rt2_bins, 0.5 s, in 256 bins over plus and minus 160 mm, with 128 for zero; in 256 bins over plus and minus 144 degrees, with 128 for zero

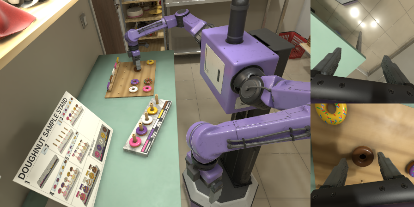R 440 -547 48, 0 0 -100, -20 98 0, 70. L 334 440 171, 0 0 -100, -34 94 0, 94. Base. Camera 472 741 780, -7 -76 -65, -98 18 -10

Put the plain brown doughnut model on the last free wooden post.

0 128 129 108 128 128 128 65 128 128 128 128 128 128 0 128 128 128
